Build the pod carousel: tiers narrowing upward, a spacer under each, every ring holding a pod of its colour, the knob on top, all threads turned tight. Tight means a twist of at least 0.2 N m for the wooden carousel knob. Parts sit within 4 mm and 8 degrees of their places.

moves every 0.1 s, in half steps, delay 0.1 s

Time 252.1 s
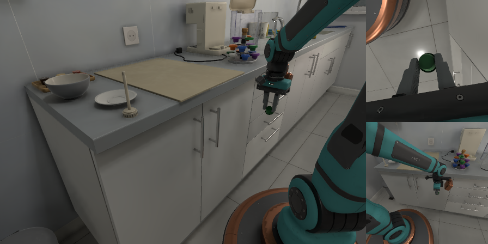C528 R582587442504600505427500568025

R424340518522490482500
R418356525522490483500
R416378529522490483500
R415398533521490485500
R414416535520490483500
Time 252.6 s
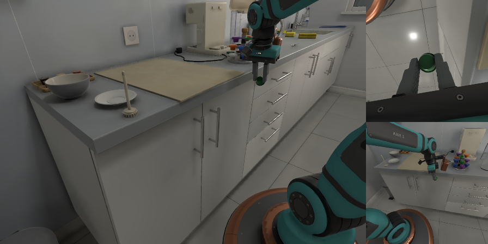C528 R568559446516597519423500563025

R408428539521490485500
R392440547523488484500
R373450558528484481500
R355466566532482479500
R342480571534480478500
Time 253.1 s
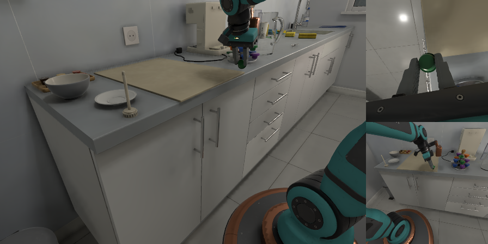C528 R549547454525590535418500557025

R345500571534480482500
R358520564532480484500
R392540550525484487500
R428554532517490493500
R463552516
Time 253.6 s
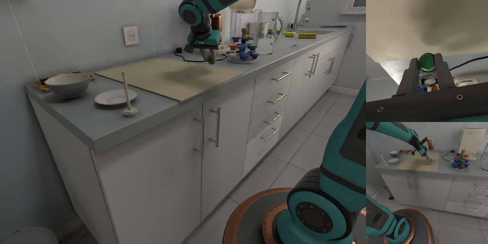C528 R522549466530578555412500547025

R485538506
R496522500
R500510500500498500519
R502508499500500500500
hold
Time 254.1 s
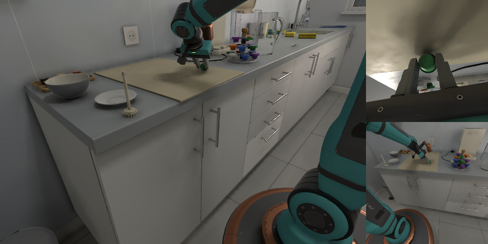C528 R519555468530576557411500546044

hold
hold
hold
hold
hold
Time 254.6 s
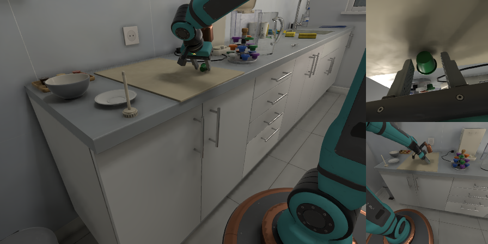C528 R519555468530576557411500546044

hold
hold
hold
R504498498491500505500
R504498498482500509500
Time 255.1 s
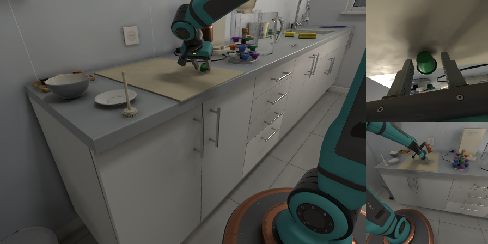C528 R519555468530576557411500546044

R504496500463500519500
R503496501447502528500
R504494503433502535500
R503494501427502541500
R503494501423502543500
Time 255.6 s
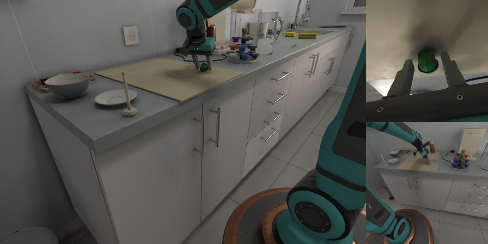C528 R520555468518593533412501547044

R503494501422502544500
R501498502420502545500
R501500502420502546500
R501502502422502545500
R503502501426502540500
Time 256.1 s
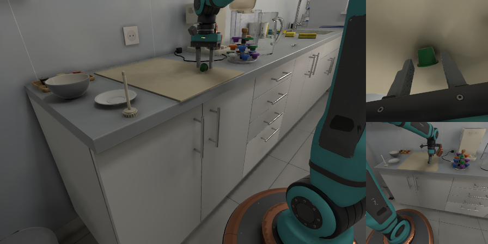C528 R520555469491598483412500548044

R503500501439502534500
R503498501453502526500
hold
R501496497484500509487
hold
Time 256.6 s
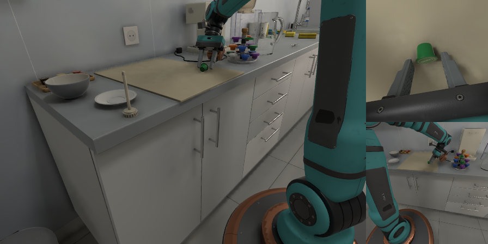C528 R521556469473583452413500549044

R501498497498500501500
R501498497
hold
hold
hold
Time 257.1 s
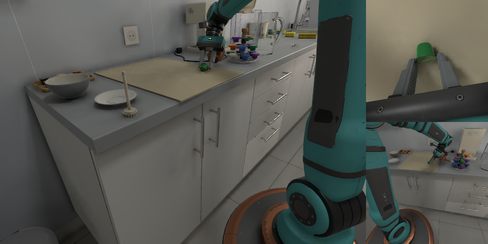C528 R521556469472582451413500549033

hold
R500498496
hold
hold
R501486497502500499500
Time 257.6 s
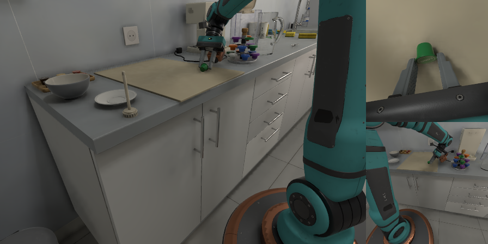C528 R521556469472582451413500549033

R506472503505498497500
R525450516516496491500
R550434531531490482500
R580420554550484474500
R604414569565480469500
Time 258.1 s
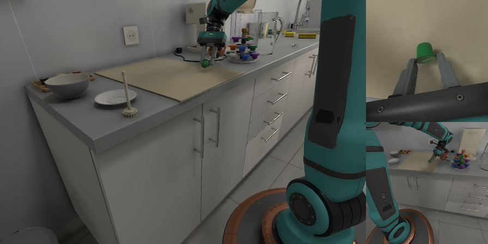C528 R525549472477588457412500547033

R619412582576478465500
R627416587583476464500
R631418590587476465500
R631422591588474468500
R631426592589474471500
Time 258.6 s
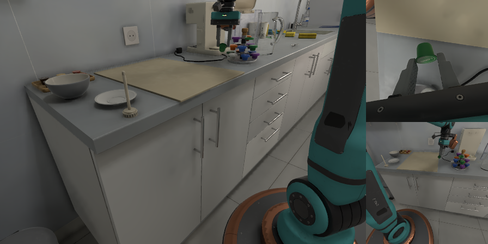C528 R547534487500600502406499534033

R631430593590474473500
R625442589585476478500
R613456583578478481500
R589474565563482487500
R563490546545488491500
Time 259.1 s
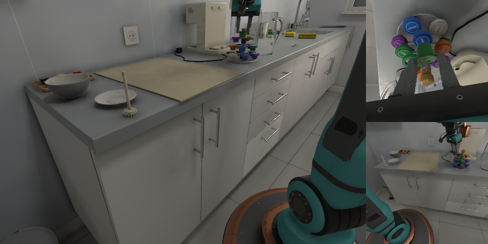C528 R570524504510584554402499519033

R535496526528492495500
hold
hold
hold
R502498498
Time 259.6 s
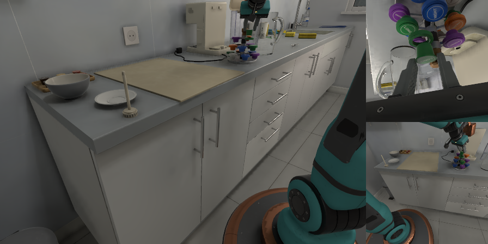C528 R575523509509574566401500514033

hold
hold
R504504497
R506512497
R506524497
